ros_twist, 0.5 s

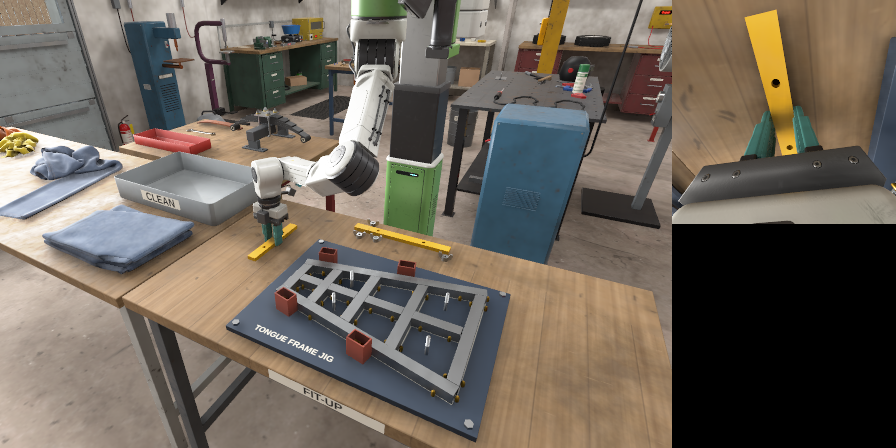R 556 -228 15, 0 0 -100, 1 100 0, 28. Base. Camera 1353 443 658, -76 -42 -50, -48 87 -1

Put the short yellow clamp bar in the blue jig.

twist: {linear: {x: 0.018, y: 0.040, z: 0.143}, angular: {x: 0.00, y: 0.00, z: 0.00}}
gripper: {position: 0.000}
cmd_vel: {linear: {x: 0.000, y: 0.000}, angular: {z: 0.000}}
